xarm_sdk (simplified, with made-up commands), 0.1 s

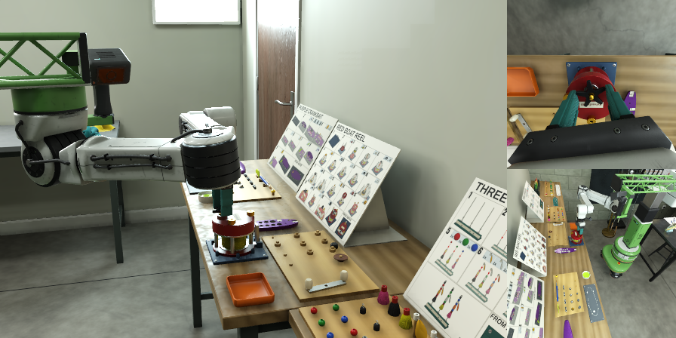R 710 64 127, 0 0 -100, -6 100 0, 51. Base. Camera 373 -1069 564, 34 90 -27, 94 -35 -1
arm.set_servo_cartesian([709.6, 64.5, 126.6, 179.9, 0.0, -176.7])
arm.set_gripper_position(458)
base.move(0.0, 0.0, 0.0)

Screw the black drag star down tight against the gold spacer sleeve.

arm.set_servo_cartesian([709.7, 64.5, 126.2, 179.9, 0.0, -205.7])
arm.set_gripper_position(372)
base.move(-0.1, 0.0, 0.0)
